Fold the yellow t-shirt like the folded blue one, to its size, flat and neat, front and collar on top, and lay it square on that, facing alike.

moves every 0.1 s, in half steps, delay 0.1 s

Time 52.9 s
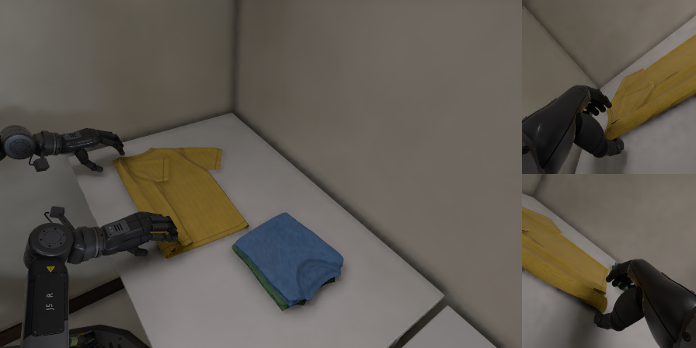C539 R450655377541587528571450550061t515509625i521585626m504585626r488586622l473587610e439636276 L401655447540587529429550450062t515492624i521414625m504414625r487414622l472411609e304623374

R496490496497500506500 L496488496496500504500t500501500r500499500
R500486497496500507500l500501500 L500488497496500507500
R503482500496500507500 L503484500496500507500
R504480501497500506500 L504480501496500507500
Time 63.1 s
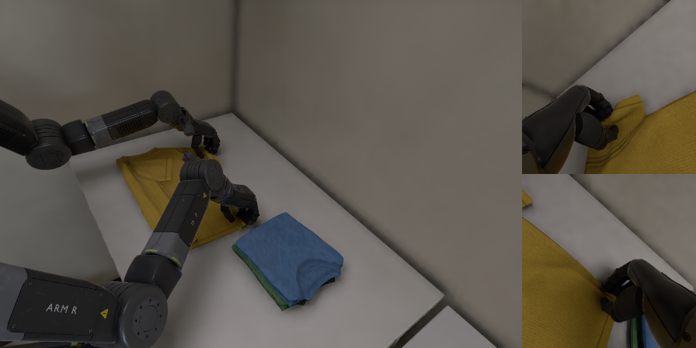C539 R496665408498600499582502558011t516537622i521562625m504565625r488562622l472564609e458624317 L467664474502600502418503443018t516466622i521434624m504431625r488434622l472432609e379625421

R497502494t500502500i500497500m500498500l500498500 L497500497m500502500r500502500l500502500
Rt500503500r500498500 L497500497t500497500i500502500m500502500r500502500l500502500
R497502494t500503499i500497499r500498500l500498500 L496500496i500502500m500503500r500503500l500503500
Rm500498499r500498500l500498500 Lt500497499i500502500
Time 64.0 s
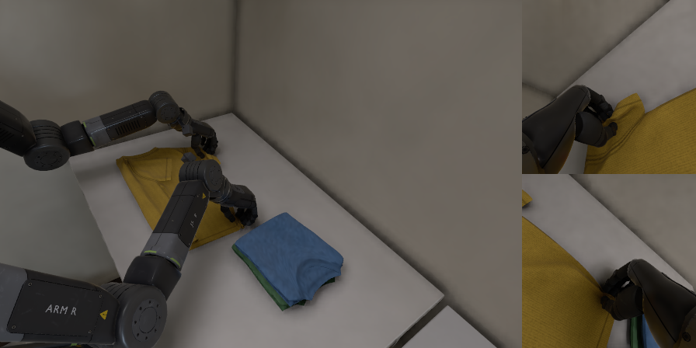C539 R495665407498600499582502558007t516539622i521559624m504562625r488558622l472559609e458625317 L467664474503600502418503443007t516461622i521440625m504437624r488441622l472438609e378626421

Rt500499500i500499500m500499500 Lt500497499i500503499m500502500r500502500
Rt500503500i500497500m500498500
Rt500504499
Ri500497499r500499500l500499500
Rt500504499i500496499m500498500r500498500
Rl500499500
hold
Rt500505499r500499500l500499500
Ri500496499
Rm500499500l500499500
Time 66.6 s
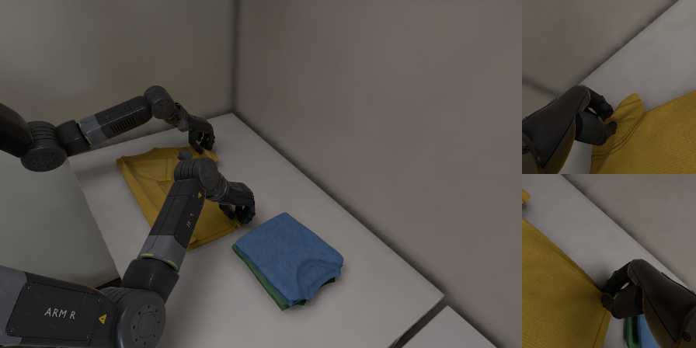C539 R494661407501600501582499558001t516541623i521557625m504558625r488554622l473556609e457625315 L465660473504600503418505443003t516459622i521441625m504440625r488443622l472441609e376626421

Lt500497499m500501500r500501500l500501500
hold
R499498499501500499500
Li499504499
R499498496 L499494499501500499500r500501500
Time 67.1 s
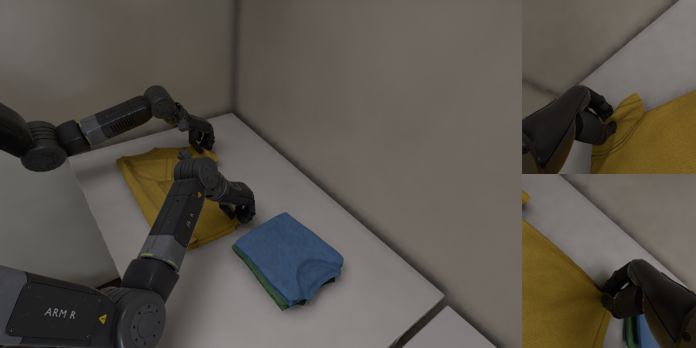C539 R494661407501600501582498558001t516541623i521557625m504558625r488554622l473556609e457625315 L465659473504600503418505443003t516459622i521441624m504441625r488444622l472442609e376627421

R499496496501500499500 L497492497m500501499
R499494496501500496500 L496488496503500497500t500496499l500501500
R497492497503500494500 L493486493501500496500
R496490496506500494500 L492482491503500494500m500501500
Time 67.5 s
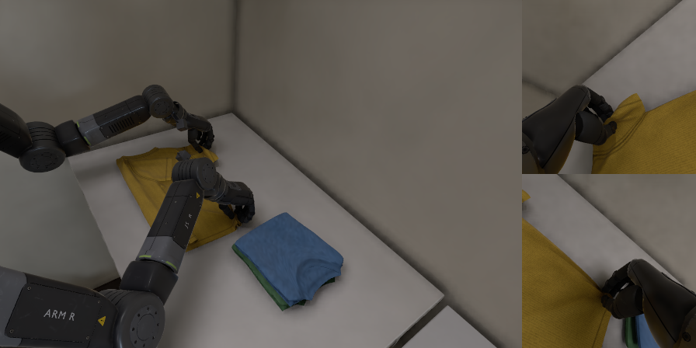C539 R494661407504600502582496558001t516541623i521557625m504558625r488554622l473556609e457626314 L464658472506600504418507443003t516459623i521441625m504441624r488445622l472443609e374627420

R494490494506500494500e502502487 L492478491504500496500
R494490494506500492500e503504486 L487476490506500494500
R494488494507500490500 L485476487504500493500
R493490493507500490500 L483478486506500492500
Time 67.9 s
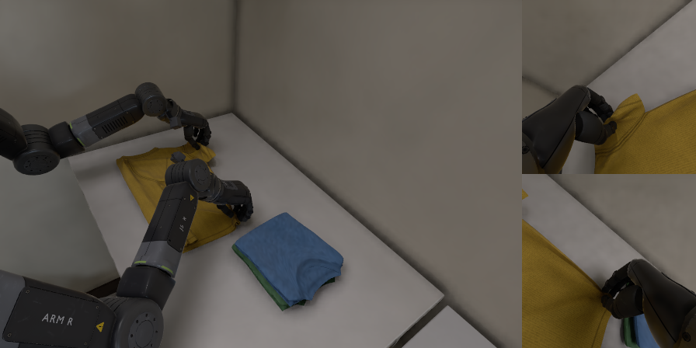C539 R493659406509599507581488557001t516541623i521558625m504558625r488554622l473556609e457627311 L462654471510599507419512443002t515459623i521441625m504441624r488445622l472443609e370629419

R492488491507500490500 L483476486506500492500
R492490491507500490500 L482480487506500492500
R490490493507500490500 L480482486506500492500
R489492491507500490500 L477484483507500490500
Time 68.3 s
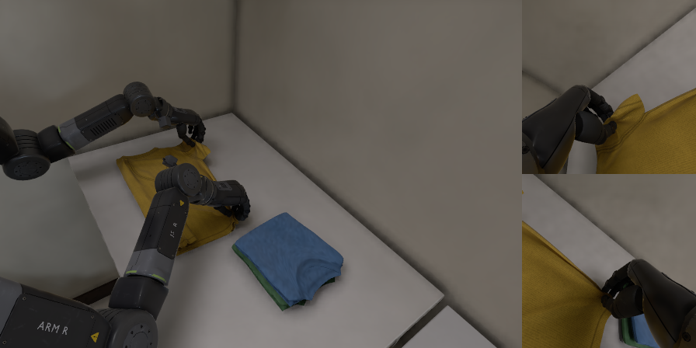C539 R492657405517598512580480556001t516541623i521558625m504558625r488554622l473556609e455629307 L459650468516598511420520444002t515459623i521441625m504441624r488445622l472443609e365632417

R489492491507500490500 L476486481507500490500
R489492489507500490500 L475488480507500490500
R486492489507500490500 L473488481507500490500
R486492489507500490500 L472490480507500490500
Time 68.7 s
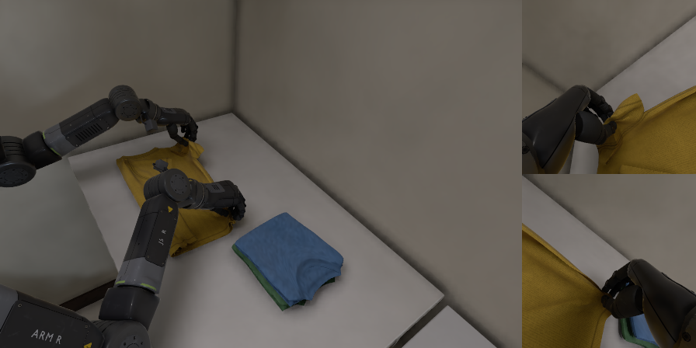C539 R490655403524596517578471555001t516542622i521558625m504558624r488554622l473556609e453631304 L454647465524596517422529445002t515459623i521441625m504441624r488445622l472443609e357634412

R486494489507500490500 L472490480507500490500
R487496487507500490500 L473494479507500490500
R486498489507500490500 L473496481507500490500
R487500490507500490500 L476502481506500492500
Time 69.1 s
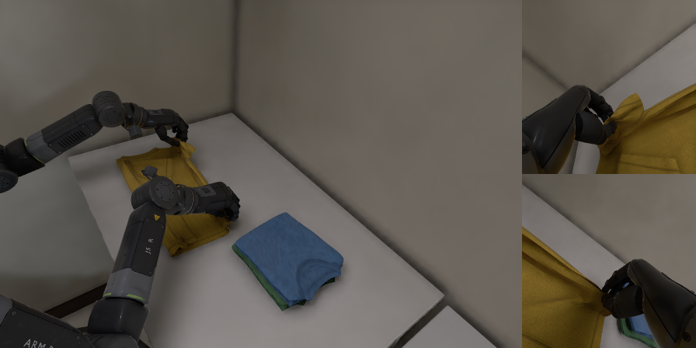C539 R487655401530593521576463553001t515542622i521558625m504558624r488554622l473556609e450633299 L448646461531593521424537447002t515459623i521441625m504441624r488445622l472443609e348636407

R487500490507500490500 L476506481506500492500
R487502490507500490500 L476510481507500490500
R486504489507500490500 L475512483507500490500
R489504489506500492500 L477514483507500490500
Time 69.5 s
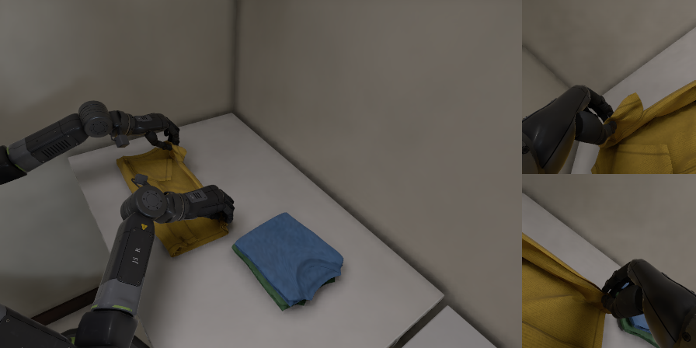C539 R484655400537589526573455551001t515542622i521558625m504558624r488554622l473556609e447635296 L443648458537589526427545449002t515459623i521441625m504441624r488445622l472443609e340637400

R487504490506500492500 L480516486506500492500
R489506491504500493500 L483518486506500494500
R490508493504500496500 L483518486504500496500
R493508493503500497500 L485518487503500497500
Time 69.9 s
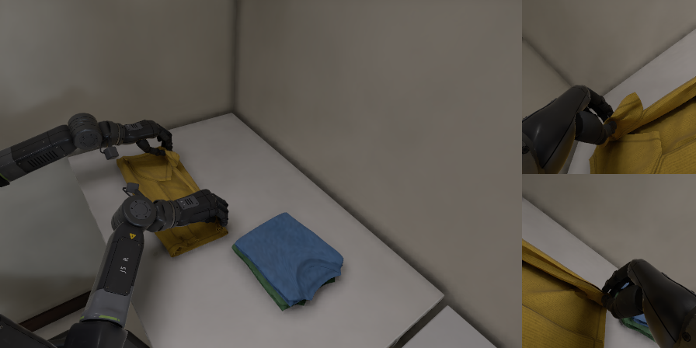C539 R482656398541586529571450550001t515542622i521558625m504558624r488554622l473556609e444636293 L439651455541586529429550451002t515458623i521441625m504441624r488445622l472443609e334637394

R493508493503500497500 L486518489501500496500
R494508494503500497500 L489518491
R496508496e500498494 L490518493501500499500
R499508496 L494516494
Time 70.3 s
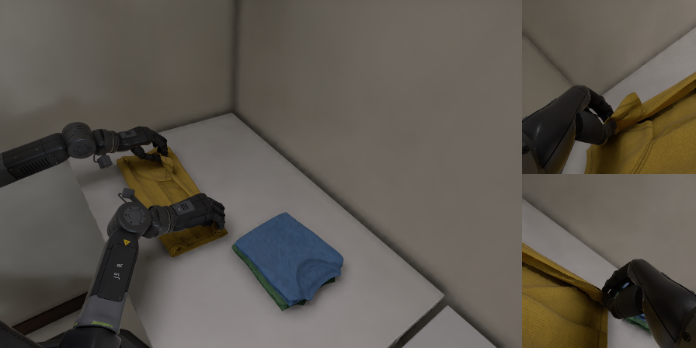C539 R480658397543585530570447549001t515542622i521558625m504558624r488554622l473556609e443636291 L436655453543585530430552451002t515458623i521441625m504441624r488445622l472443609e331636390

R500506497 L496512496501500499500
R500506497 L497510497
R499504499 L497508497
hold
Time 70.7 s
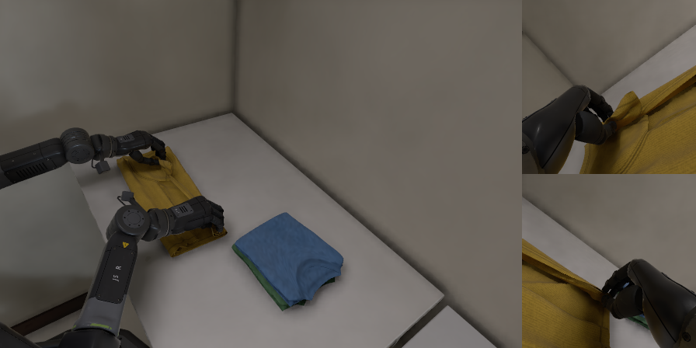C539 R480659397543585530570447549001t515542622i521558625m504558624r488554622l473556609e443636290 L435658453544585530431553451002t515458623i521441625m504441624r488445622l472443609e329636389

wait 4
R504500501 L503500500
L504500501
hold
R503498500501500499500
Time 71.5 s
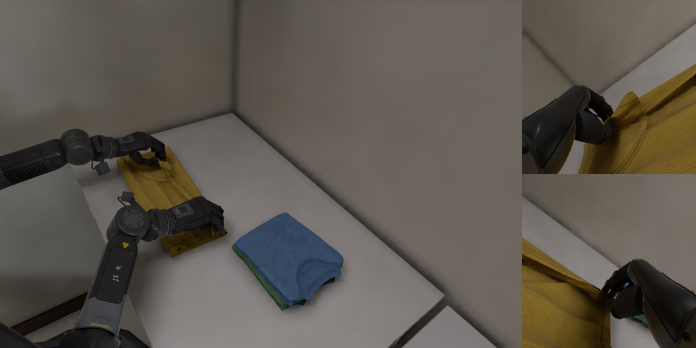C539 R480659397543585530570447549001t515542622i521558625m504558624r488554622l473556609e443636290 L436658453544585530431553451002t515458623i521441625m504441624r488445622l472443609e330636389

hold
R500500500
Li500504499
Rt501503500i500496499r500501500l500501500 Lt501498499i500503499
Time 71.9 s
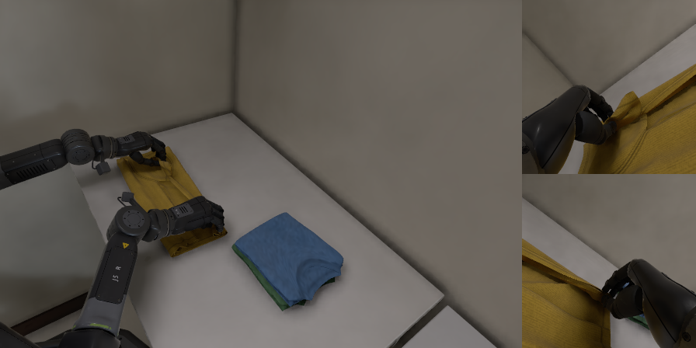C539 R480659397543585531569447549001t515542622i521558625m504558624r488554622l473556609e443636290 L436658453544585530431553451002t515458623i521441625m504441624r488445622l472443609e330636389

R503498500499500501500t500497501i500499499m500501500r500504500l500504500 L501498499t500504501i500501500m500499500r500496500l500496500
Rt500491502i500504500m500504501r500508500l500507500 L501496499499500501500t500509502i500497501m500497501r500493500l500493500
R503496500t500493501i500502500m500501501r500504500l500504500 Lm500498501
R503496500499500501500t500490501i500507501m500506501r500507500l500507500 L503496500499500501500t500509501i500494500m500495500r500494500l501494500
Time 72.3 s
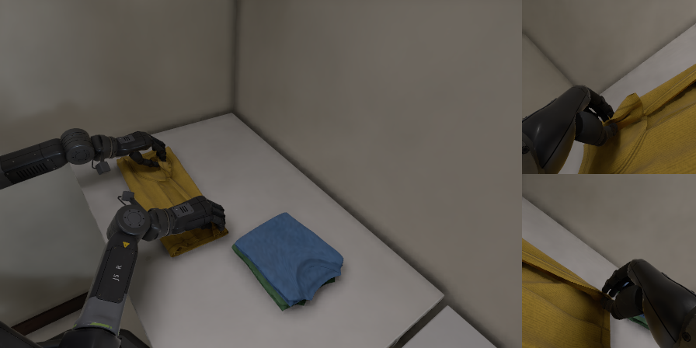C539 R480659397543585530570447549010t515535624i521560625m504560625r488560622l472561609e443636291 L435658453543585530430552451012t515466624i521439626m504439625r488439622l472437609e330636389

R503496500497500503500t500497500i500501500m500501500r500502500l500502500 L503496500500500503500t500502500i500499500m500499500r500499500l501499500
Rt500494500i500506500m500506500r500506500l500506500 L503496500499500504500t500505500i500495500m500495500r500495500l500495500
R501498499499500504500t500499500i500501500m500501500r500501500l500501500 L501498499t500502500i500499500m500499500r500498500l500498500
R501498499499500504500t500495500i500505500m500505500r500505500l500505500 L501498499497500503500t500505500i500496500m500496500r500495500l500495500
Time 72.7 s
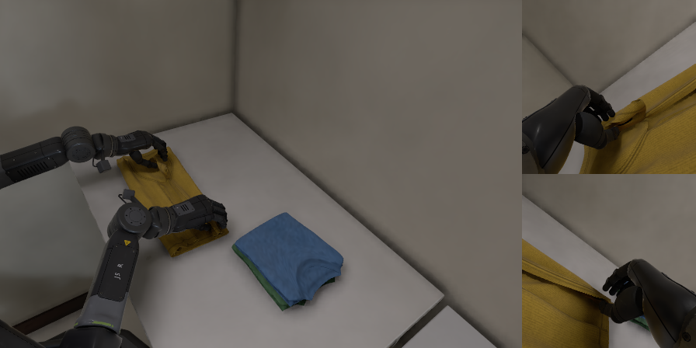C539 R480659397541586529571449550021t515529624i521565626m504565626r488565622l472567609e444636291 L436657453541586529429551451021t515471624i521435625m504435625r488434622l472432609e330636390

R503498500497500503500t500499500i500501500m500501500r500501500l500502500 L503498497497500503500t500502500i500499500m500499500r500499500l500499500
R501500501496500504500t500496500i500504500m500504500r500504500l500504500 L504498499496500504500t500503500i500497500m500497500r500497500l500497500
R501500501497500506500t500499500i500501500m500501500r500501500l500501500 L501498499497500506500t500501500i500499500m500499500r500499500l500499500
R501498499497500506500t500497500i500502500m500502500r500502500l500502500 L500498497497500506500t500502500i500498500m500498500r500498500l500498500
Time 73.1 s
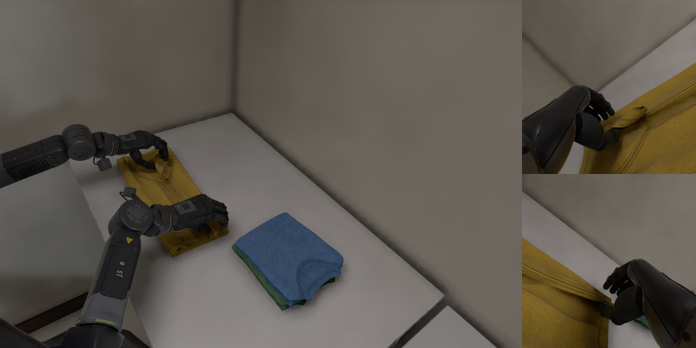C539 R480659397539588527572453551027t515526624i521568626m504568626r488568622l472570609e444636292 L436657452539588527428547449027t515474624i521432625m504432625r488431622l472430609e331636391

R500498497496500507500t500499500 L497500494496500507500
R496500496493500510500t500498500r500502500l500502500 L494500491494500508500i500498500m500498500
R494502494491500511500i500501500m500501500 L492498489493500510500t500501500l500499500
R493500493491500514500 L490498487491500511500t500501500
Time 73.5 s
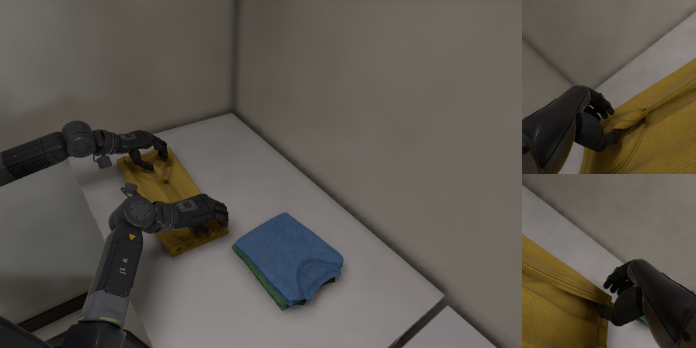C539 R479659396533592523575460553030t515524624i521569626m504569626r488570622l472572609e445635293 L434657450534591524425541448030t515475624i521430626m504430625r487430622l472428609e331636392

R490500493490500515500 L489500486490500513500
R489500491489500514500 L487500484491500514500
R490502490490500513500 L487500484493500513500
R492500491490500513500 L487498484493500510500
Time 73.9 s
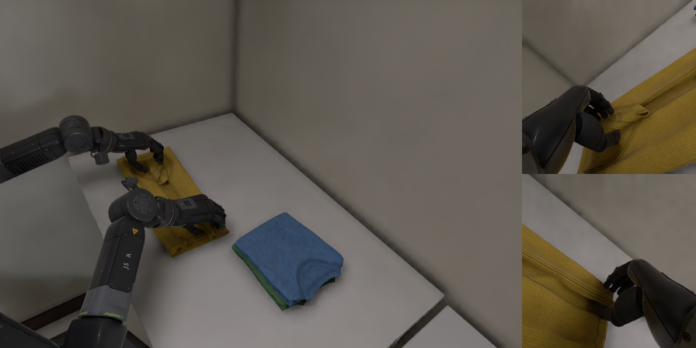C539 R477660394524596516578471555031t515524624i521570626m504570626r488570622l472572609e445635294 L431658447525595518422531445031t515476624i521430626m504430625r487430622l472428609e331636393

R490500493491500511500 L487498487493500510500e501502499
R490500493491500511500 L487498487493500510500
R493500493494500511500 L489498486493500510500
R494498494494500511500 L487498487494500508500
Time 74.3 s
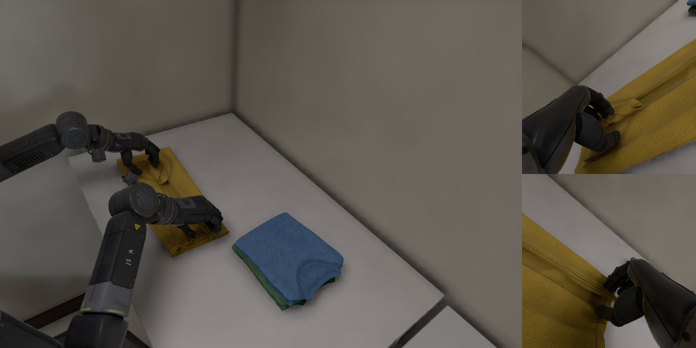C539 R474660393515598511580481557031t515524624i521570626m504570626r488570622l472572609e445635296 L428658444519597513420523444031t515476624i521430626m504430625r487430622l472428609e331636392

R493500493493500510500 L487496487494500508500
R492500494494500508500e507496507 L487496487494500508500
R492498494494500508500 L487496487496500507500
R493498493494500506500 L489496489496500507500
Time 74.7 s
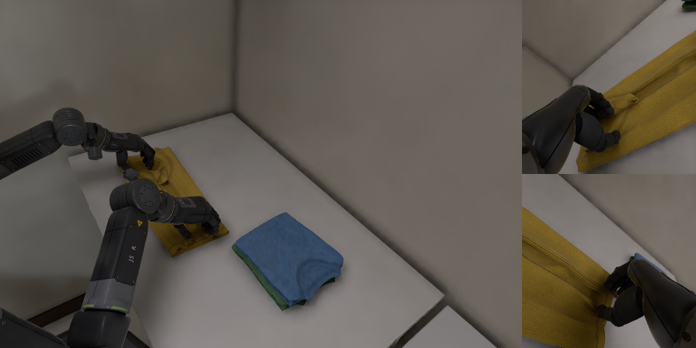C539 R472660391509599507581489557031t515524624i521570626m504570626r488570622l472572609e446635297 L425657442514599510419517443031t515476624i521430626m504430625r487430622l472428609e330636393

R492498491496500504500 L490496490
R490498490 L492494491496500504500
R492492491500500503500 L492490491
R492486491 L492484491499500504500
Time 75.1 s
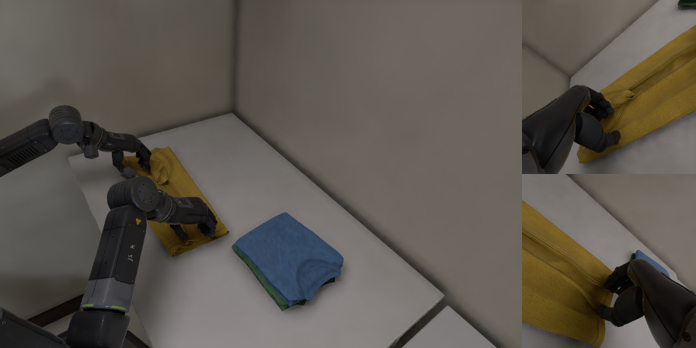C539 R470659389507600505581492557031t515524624i521570626m504570626r488570622l472572609e445635296 L422656440511599507419513443031t515476624i521430626m504430625r487430622l472428609e329636393

R489480491499500501500 L493482493499500504500
R489478491 L494478494
R489476491499500501500 L493476496499500501500
R493484493 L496484496
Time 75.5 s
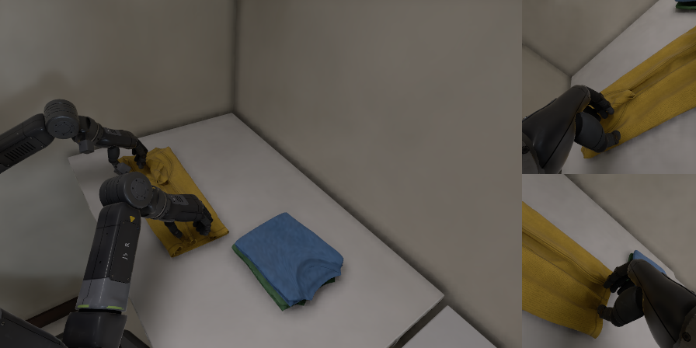C539 R467655388506600504582493557031t515524624i521570626m504570626r488570622l472572609e445635297 L420652438509599506419511443031t515476624i521430626m504430625r487430622l472428609e329635394

hold
hold
hold
L501492504t500501500r500499500l500499500
L501482510499500501500t500502500i500499500m500499500r500498500l500498500
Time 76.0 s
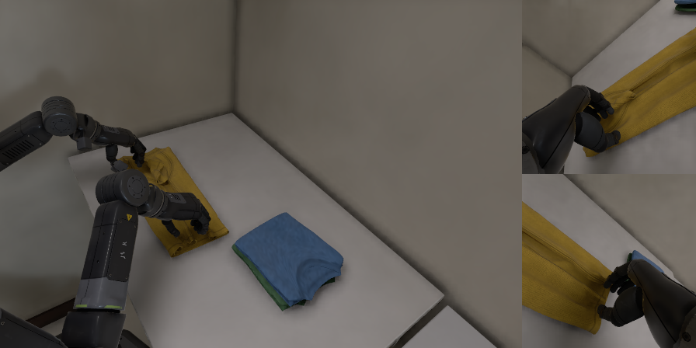C539 R467654387506600504582493557031t515524624i521570626m504570626r488570622l472572609e445635297 L420651438509599506419511443031t515476624i521430626m504430625r487430622l472428609e329635394

L500472517
L500466525499500501500i500498500m500498500r500498500
L500466528499500504500l500499500
L500468531499500504500t500502500i500498500m500498500l500498500
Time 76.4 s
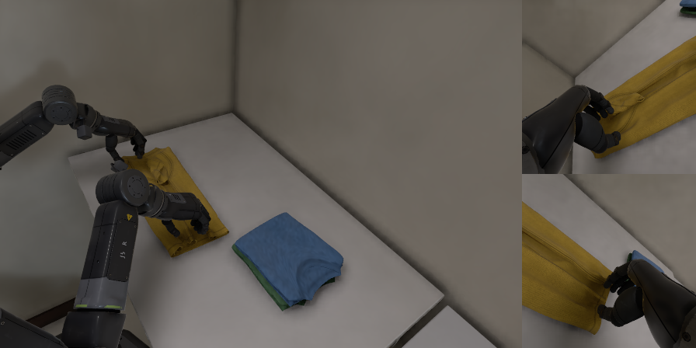C539 R467654387506600504582493557031t515524624i521570626m504570626r488570622l472572609e445635297 L419645443507600505419509443034t515478624i521428626m504428625r487428622l472426609e332635401

L500474534i500499500
L500480537497500503500i500499500m500499500r500499500
L501486538
L503488540t500501500i500499500m500499500r500498500l500499500
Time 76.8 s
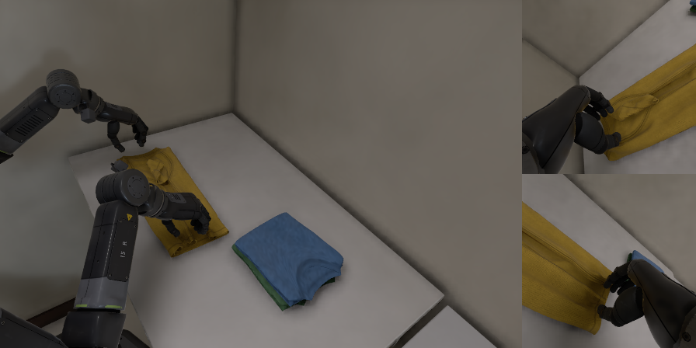C539 R467654387506600504582493557031t515524624i521570626m504570626r488570622l472572609e445635297 L419640451505600503418506443037t515479624i521427626m504427625r487427622l472424609e335633409

L501490541500500503500i500499500
L503490542499500504500t501502500i500498500m500498500l500498500
L504492544i500499500m500499500
L504494541499500501500i500499500m500499500r500499499
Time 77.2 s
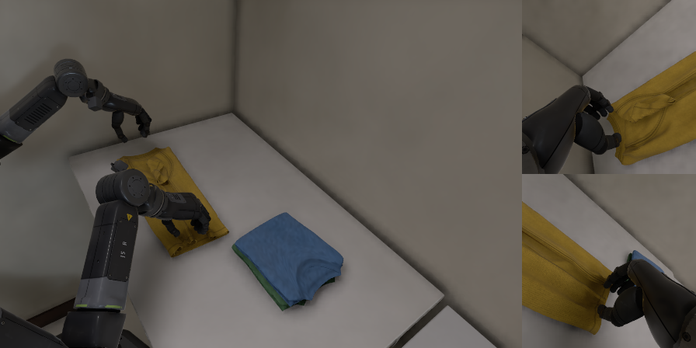C539 R467654387506600504582493557031t515524624i521570626m504570626r488570622l472572609e445635297 L419639460503600502418504442041t515481624i521425626m504425625r487425622l472423609e338631416

L503496534t500501500
R501498499 L503498523r500499500
L501498510
hold
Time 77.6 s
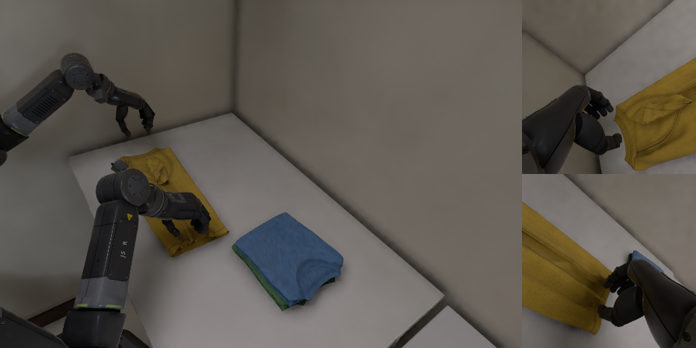C539 R467654387506600504582493557031t515524624i521570626m504570626r488570622l472572609e445635297 L420639465503600502418504443042t515482624i521425626m504425625r487424622l472422609e339630419

hold
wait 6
L509502494499500504500t500501500i500499500m500499500r500499500l500499500
L518506487494500508500t500503500i500497500m500497500r500498500l500497500
L530510482490500513500t500504500i500496500m500496500r500496500l500496500
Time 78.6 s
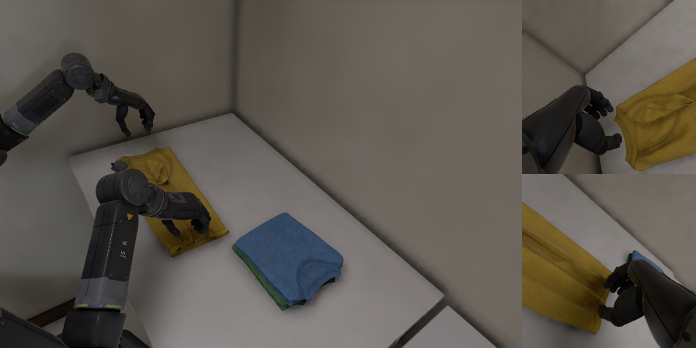C539 R467654387506600504582493557031t515524624i521570626m504570626r488570622l472572609e445635297 L420639464501600501418502442043t515482624i521424626m504424625r487424622l472422609e341630420

L538516476489500517500t500502500i500498500m500498500r500498500l500498500
L543518475489500517500t500504500i500496500m500496500r500496500l501496500
L540518475489500517500t500502500i500498500m500498500r500498500l501498500
L536520476490500515500t500505500i500495500m500495500r500495500l500496500
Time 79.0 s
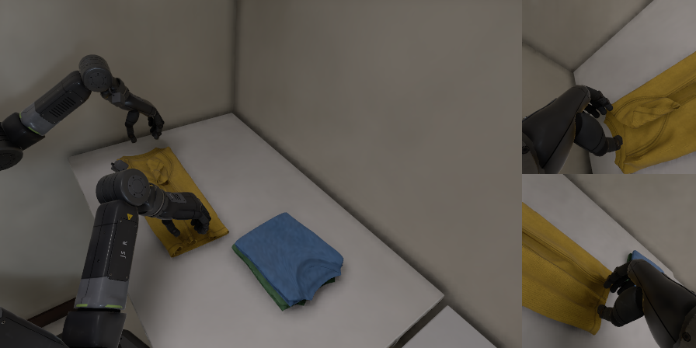C539 R467654387506600504582493557031t515524624i521570626m504570626r488570622l472572609e445635297 L428643460490599493419488443051t515486624i521420626m504420625r487419622l472417610e351629423

L531520478490500513500t500502500i500498500m500498500r500498500l500499500
L528520480491500511500t500504500i500496500m500496500r500496500l500497500
L524518482494500508500i500498500m500498500r500498500
L520518483497500506500i500498500m500498500r500498500l500498500
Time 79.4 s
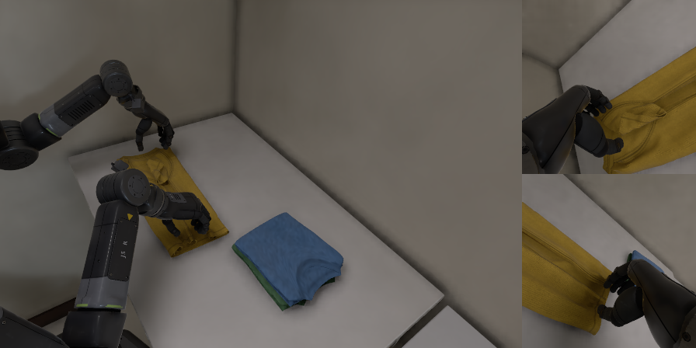C539 R467654387506600504582493557031t515524624i521570626m504570626r488570622l472572609e445635297 L433647455481597486421476444059t515490624i521416626m504416625r487415622l472413610e359629423

L513520485
L510520487499500501500t500501500
L507522487
L506522489
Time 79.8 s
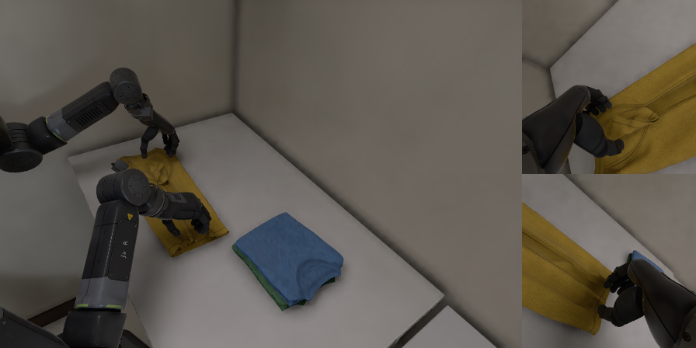C539 R467654387506600504582493557031t515524624i521570626m504570626r488570622l472572609e445635297 L436652452478596485421474444062t515492624i521415626m504415625r487414622l472412610e360630421

L504522490
L503518492
L501514493
L499510493
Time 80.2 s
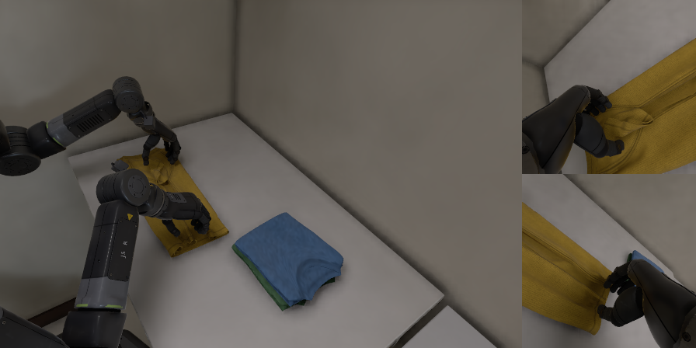C539 R467654387506600504582493557031t515524624i521570626m504570626r488570622l472572609e445635297 L437656451478596485421474444062t515492624i521415626m504415625r487414622l472412610e360631419

L493506493
L486502489
L480500486
L480500483
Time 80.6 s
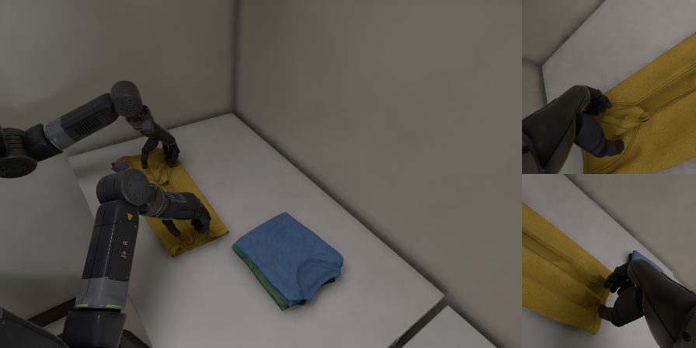C539 R467654387506600504582493557031t515524624i521570626m504570626r488570622l472572609e445635297 L435658449479597485421474444062t515492624i521415626m504415625r487414622l472412610e357632418

L482500484
L480500486
L479500487
L480500486
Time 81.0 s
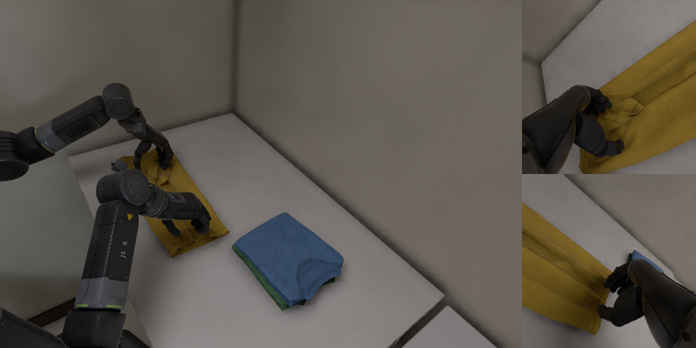C539 R467654387506600504582493557031t515524624i521570626m504570626r488570622l472572609e445635297 L430658446479597485421474444062t515492624i521415626m504415625r487414622l472412610e352633416

L479500484
L479498484
L479498487
L483498489
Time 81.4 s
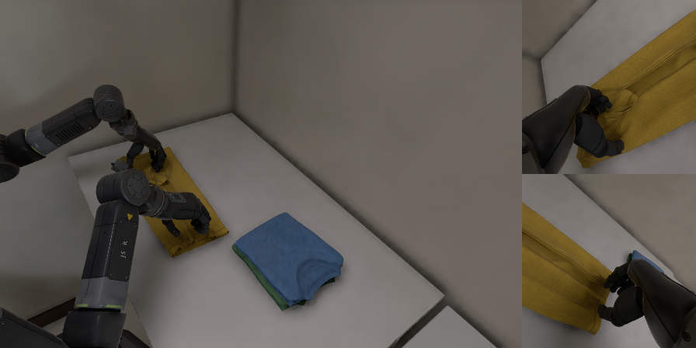C539 R467654387506600504582493557031t515524624i521570626m504570626r488570622l472572609e445635297 L426658443479597485421474444062t515492624i521415626m504415625r487414622l472412610e348633414

L489500491
L496500496
hold
hold
